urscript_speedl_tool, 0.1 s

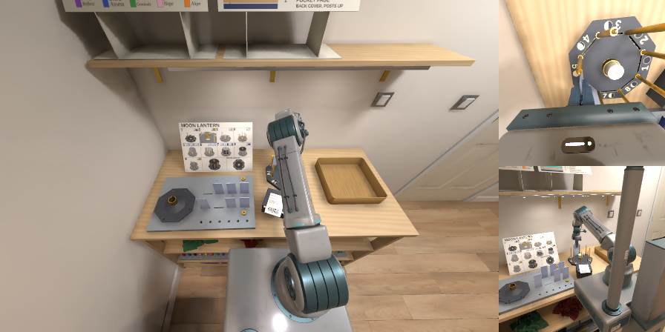R 214 692 718, 1 100 0, 2 0 -100, 2. Base. Head -1 49. Camera 812, 0 75 66, 100 0 0

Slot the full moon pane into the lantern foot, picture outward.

speedl(in_tool([0.003, 0.007, 0.015, 0.00, 0.00, 0.00]), a=5)
rq_move(255)
set_base([0.000, 0.000, 0.00])
set_head([0.00, 0.00])
